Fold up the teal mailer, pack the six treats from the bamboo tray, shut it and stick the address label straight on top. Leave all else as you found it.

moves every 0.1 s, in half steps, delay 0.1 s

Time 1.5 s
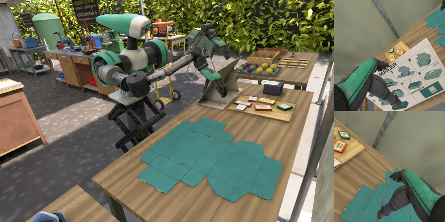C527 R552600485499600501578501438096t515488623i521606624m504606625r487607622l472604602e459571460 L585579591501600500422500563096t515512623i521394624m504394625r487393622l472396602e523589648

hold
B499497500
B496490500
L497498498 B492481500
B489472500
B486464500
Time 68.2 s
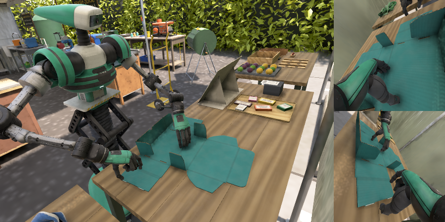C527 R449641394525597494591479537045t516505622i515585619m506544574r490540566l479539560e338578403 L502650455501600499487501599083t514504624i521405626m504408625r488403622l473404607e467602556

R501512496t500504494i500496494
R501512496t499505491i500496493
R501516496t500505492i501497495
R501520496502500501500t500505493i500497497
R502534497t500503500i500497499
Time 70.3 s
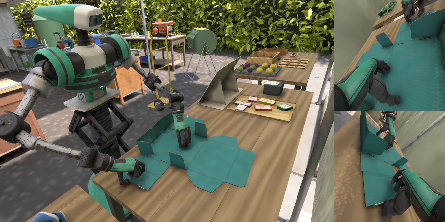C527 R451651397527596500589475537033t514513608i516577607m506544574r490540566l478539560e341586407 L503650455501600499487501599084t512505623i521405626m503408624r488403622l473404607e467602556

R507462512527494485500t505504498
R509456516528492483500
R512450522528492483500t504504498
R515446527527494485500e502508504
R519444532521496490500e501498498
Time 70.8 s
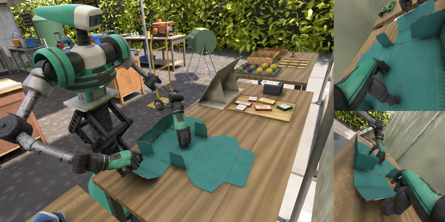C527 R453638401541588524581453534028t517518606i516577607m506544574r490540566l478539560e340589409 L503650455501600499487502599084t512505623i521405626m503407624r488403622l473404607e467602556

R523444537511496495500e500490493
R527444542500500500500t501499500e498478484
R530448549494502506500t500499500e500468478
R535454555487504508500t499498500
R539462557482506509500
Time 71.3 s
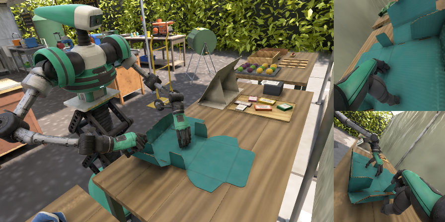C527 R459625412540588525581453535028t519518606i516577607m506544574r490540566l478539560e340584406 L503650455501600499487501599084t512505623i521405626m504407624r488403622l473404607e467602556

R537474559481506511500t499499500
R531484547484506509500t499499500
R501500498499502502500t499499500
R470518448513496495500t499499500
R457534425519496489500t499499500
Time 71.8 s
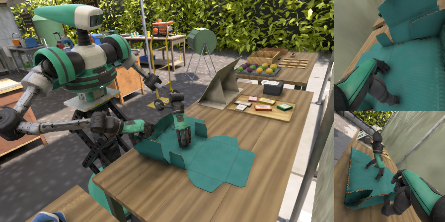C527 R464621419535592515585462536029t517516607i516577607m506544574r490540566l478539560e345579402 L503650455501600499487501599084t513505623i521405626m504407624r488403622l473404607e467602556

R459540424517496490500
R463538429505498496500
R467528434492502504500
R476504453482506512500t500501500
R491480474473508518500
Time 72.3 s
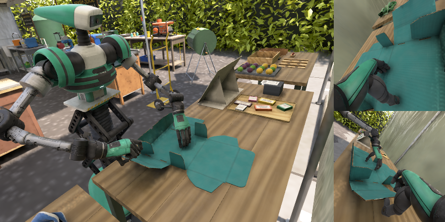C527 R452628400537591517584460536030t516516607i516577607m506544574r490540566l478539560e337578404 L503650455501600499487501599084t512505623i521405626m504407624r488403622l473404607e467602556

R508460491468508519500
R527450496472508517500
R557448488481508511500
R575452478
R554470484
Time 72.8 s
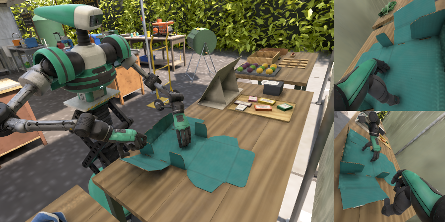C527 R460617397526597496590478537029t516517607i516577607m506544574r490540566l478539560e342572400 L503650455501600499487501599084t512504623i521405626m503407624r488403622l473404607e467602556

R522490493499500502500
hold
hold
hold
hold
hold
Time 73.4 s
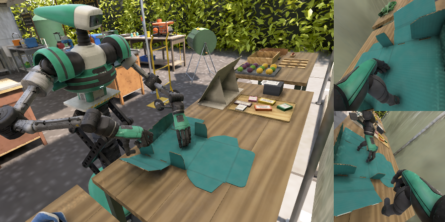C527 R464615395525597495591479537029t516517607i516577607m506544574r490540566l478539560e349576399 L503650455501600499487501599084t513505623i521405626m504407624r488403622l473404607e467602556

R502504497
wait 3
Rt500499501i500501502
Rt502495508i500507510m500501511r500499505l501500501
Rt502486515i502517516m499509531r499501524l502497513
Rt498478514i503522513m498538546r497526550l499509538
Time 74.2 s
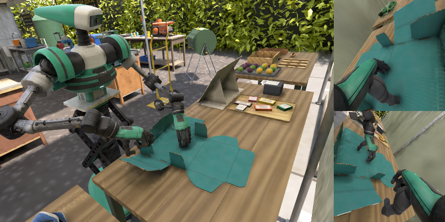C527 R464615395525597495591479537032t516515610i516580612m506543577r490540567l478539560e349576399 L503650455501600499487501599084t513505623i521405626m504407624r488403622l473404607e467602556

Rt499478507i505516506m498559536r497560548l493541546
Rt499487502m499551517r499558527l492565526
Rt500495500i502504500m500524502r500539504l493551504
Rt499498499m500509499r500516498l500522495
Rl501508496
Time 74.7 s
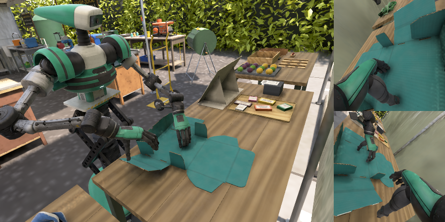C527 R464615395525597495590479537096t516489624i521605624m504603625r488602623l471598605e349576399 L503650455501600499487501599084t513505623i521405626m504407624r488403622l473404607e467602556

Rl501505497
R502502501t500502501i500498501m500498500r500498500l500502499 L498518503
R510504521501502503500t500502501 L498486506
R519510547503504507500t500504501i500496501r500499500l500498501 L499442509502498501500
R524510562503506509500t500505501i500499500r500497500l500498501e526508501 L500410524499488502500t501500500m501499500
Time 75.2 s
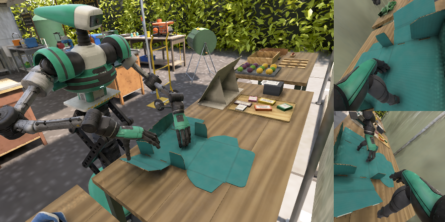C527 R466616398523597495591480536096t515490624i521603625m504604625r487604622l472603603e351577399 L502647456501600500487500599082t515502624i521405626m504405625r488403622l473404607e468601557

R523508566502506511500t500511502i500498500m500498500r500495500l500497502 L499410548501476503500
R522510568501506510500t500503500m500495500r500497500l500499500 L495420564502472501500t500501500
R523512566502506508500t500502500m500494500r500495500l500498501 L491428574502474501500t500499500i500501499m500501500r500501500l500499500
R522510563503506509500t500500499m500494500r500496500l500497501 L483448583499484497500
R522510563503508509500t500503500i500502498m500494500r500495500l500498501 L475472591498494496500t500498500i500499499m500502500r500502500l500501500
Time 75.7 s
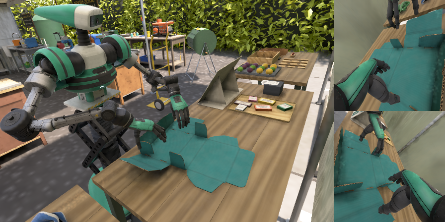C527 R472619416514599497595488530085t515497625i521595627m504599625r487598622l473597606e361582401 L501625471501600499467502594082t515502624i521406625m504405625r488404622l472404606e468599574

R523512566503506509500t500504500i500497498m500495500r500496500l500498501 L468494597499502494500i500501500
R523510566503506509500t500510501i500503499r500498500l499501500 L463506601499508494500t500498500m500502500r500502500l500498499
R521512565501506510500t500501500i501508498l499499500 L462510600497512493500t500499500l500502501
R521514562502506508500t500503500i501503499m500495501r500495500l500496502 L463510598497512493500t500498500i500502500m500502500r500502500l500502501
R517520550503504507500t500502499i500492499m500495500l500496501 L467510589497512493500l500503502
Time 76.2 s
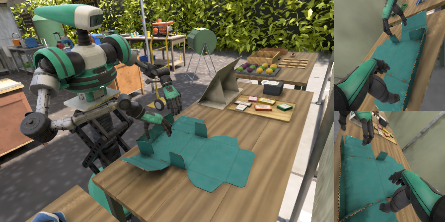C527 R478622434504600499597497524078t515504625i521600626m504593625r487594622l472592608e373588406 L493624497508600495471507596078t515499624i521407625m504407625r488406622l472405607e459588606

R513526538501502506500i500490500m500495500r500495500 L471510575499510494500
R510528528501502503500t500503500i500490500m500496500r500496500l500498500 L474508567498508496500t500499500i500502500m500501500r500502500
R508526520t500508500i500498500m500497500r500496500l500498500 L479506553499506497500
R504524512500500500500t501521498i500493500m500494499r500497500l500498500 L482504534501506498500r500501500
R502524508t500501500i500499500m500498500 L485504526500504500500
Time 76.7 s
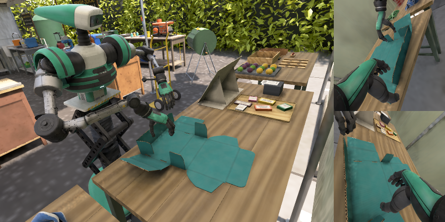C527 R481628442500600500598500522063t515509624i521587626m504586625r487586622l473588609e378591409 L487626514513599492479510597074t515498624i521409625m504409625r488409621l473409608e456564621

R501524506i500497499 L487502527498504499500
R503522507 L489502531499504497500
R502520508i500499500 L490502529499504497500
R502526508t500499500i500499500m500499500r500499500l500499500 L491504528
R503554507 L495504518501502498500
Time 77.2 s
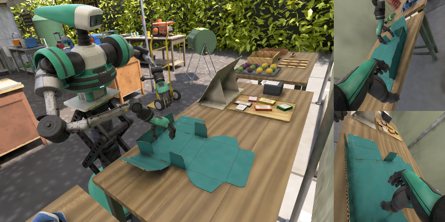C527 R482634444500600500597500522059t515511624i521584625m504584625r487585622l473587609e378593411 L484627521514599491483512598074t515498624i521410625m504409625r488409621l473409608e444567626

R503584507i500499500r500499500
R502580504
R501556503500500500500
R498528499
R494524498t500502500
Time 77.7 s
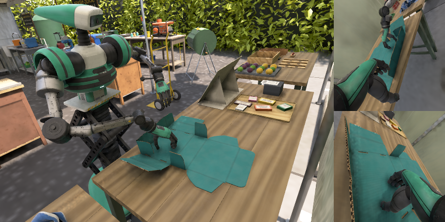C527 R483650446501600500598499522058t515509624i521581625m504582625r487584622l473586609e378598416 L483627524515598491484511598074t515498624i521410625m504409625r488409621l473409608e440567627

Ri500502500m500501500
hold
Rm500502501
Ri500502501
Rt500502501i500503501
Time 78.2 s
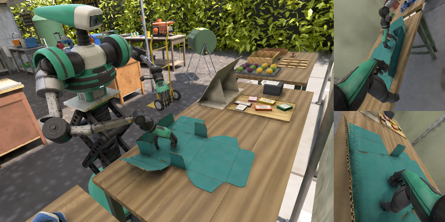C527 R483650446501600500598499522058t515510624i521582625m504582625r487584622l473586609e378598416 L483627524515598491484511598074t515498624i521410625m504409625r488409621l473409608e440568627

L504500498
Rt500502501
hold
Rt500502500
Ri500504500
Rm500502500 L502506497499494502500t500498500i500501500r500503500l500501500
L500518493496484502500t500491500i500505500m500502500
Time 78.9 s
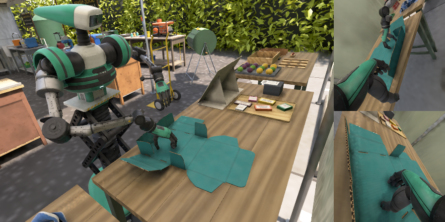C527 R483650446501600500598499522057t515510624i521582625m504583625r487584622l473586609e378598416 L483628524515598491483512598073t515497624i521410625m504409625r488409621l473410609e440568627

Ri501504500 L499528490494476501500t500497500i500503500r500501500l500501500e483526496
Rm500502501 L501530488494474501500t500497500i500504500m500505500r500503500l499501500
L498530489494474501500t500496500i500505500m500505500r500505500l499501499
L498530489496474499500t500496500m500505500r500505500l499500499
L501534488496474499500t500495500i500505500m500505500r500505500l499498499
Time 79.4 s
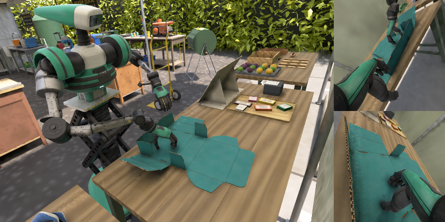C527 R483650446501600500598499522058t515510624i521582625m504583625r487584622l473586609e378598416 L482636521516598490460516590059t515489624i521417625m504415625r488416621l474417611e432580625

Ri500504500 L505544486494476501500t500496500m500505500r500505500l499497498
L515550481494480501500t500496500m500501500l499499498
L532550478t501485499i500508500m500503500l499500498
L543538479t500498500i500501500m500501500l499497498
L545516480t500504500m500502500l500500499
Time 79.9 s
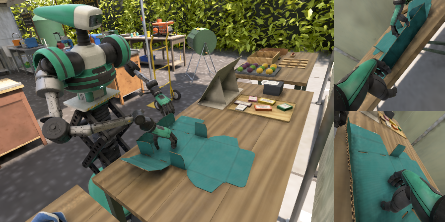C527 R483650446501600500598499522059t515510624i521585625m504583625r487584622l473586609e378598416 L486647517517598489448519583042t516479624i521424625m504420625r488420622l473418609e425593617

L543498476m499501500l500501500
Rt500503500i500501500 L541488467
L535484459502496501500t500503500i500498500m499498500r500498500l500499500
L524478451501492503500m500497500
Ri500500501 L508474445499486504500t500503500i500496500m500494500r500496500l500497500
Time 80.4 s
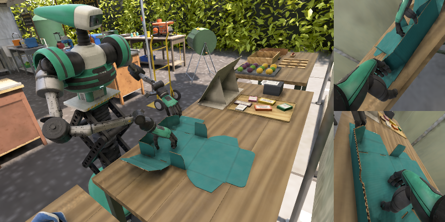C527 R483650446501600500598499522059t515510624i521584625m504583625r487584622l473586609e378598416 L496644507517598489445518582052t515487624i521420625m503420625r488419622l473417609e436601607

L494476445498478506500
Rm500503501 L481480446498472506500
Rt501504500i500499500 L474488449497468505500i501498500m501500500
L475492454496470502500t500498500i501500500r500503500l500503500
L477496463496478502500t500492500i500504500m500502500
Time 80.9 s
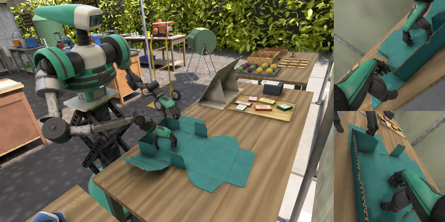C527 R483650446501600500598499522059t515510624i521584626m504583625r487584622l473586609e378598416 L492640495514599491427517566057t515489624i521418625m504416625r488416621l472415609e430612592

L481500471499484502500t501482498i500509499m500504499r500505500l500505500
Rt501504501i500498500 L487502477499488502500t502470494i500516498m500509499r500504500
L489504481499492502500t502471492i500516497m500510498r500506500l500505500
L488504485500494500500t502475491i500516497m500510498r500506500l500506500
L488502485500496500500t502487495i500509498m500505499
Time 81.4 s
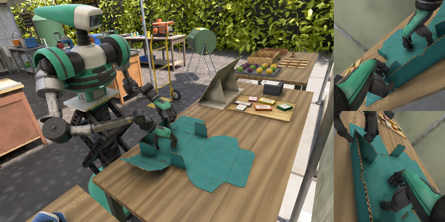C527 R483650446501600500598499522059t515510625i521584626m504583625r487584622l473586609e378598416 L486640489514599491419517556016t514462620i521435623m504428623r488425622l472423609e423617581

Rt501503500i500499500m500502501 L491500484500496500500t503490497i500508499m500506500r500508500l500508500
Rt501507500i500496500m500499500 L493502486t504491498
Rt501513499i500493500m500497500 L493502488499498502500m500505500r500506500l500505500
Rt501517498i500491499m500496499 L494504491t504487496i500506499m500504500r500504500l500504500
Rt501516498i500492499 L494504491t503490497i500505499
